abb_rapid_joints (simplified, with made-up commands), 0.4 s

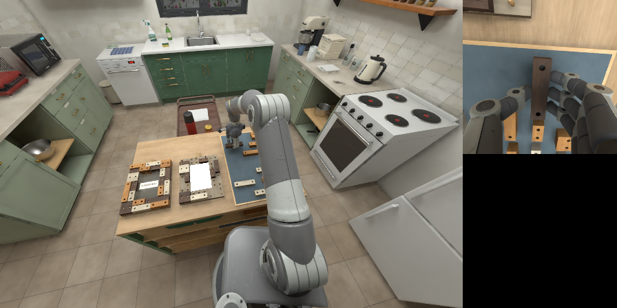R joints -12 51 4 75 -21 62 -14, 707 172 70, 1 0 -100, 97 26 1, 24, tips 0 -25 176, 30 24 178, 0 23 178, -30 22 178. Torso joints 831. Base. Camera 17 160 815, 63 3 -78, 4 -100 0
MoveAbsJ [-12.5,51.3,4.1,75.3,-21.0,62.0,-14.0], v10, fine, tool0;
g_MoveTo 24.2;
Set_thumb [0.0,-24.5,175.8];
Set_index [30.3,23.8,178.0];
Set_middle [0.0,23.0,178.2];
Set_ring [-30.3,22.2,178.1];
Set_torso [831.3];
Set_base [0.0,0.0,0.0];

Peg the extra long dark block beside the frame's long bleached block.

MoveAbsJ [-16.6,40.8,4.5,92.7,-18.5,53.7,-5.6], v300, fine, tool0;
g_MoveTo 9.8;
Set_thumb [0.0,-16.2,173.6];
Set_index [30.3,19.8,176.9];
Set_middle [0.0,19.1,177.4];
Set_ring [-30.3,17.6,176.8];
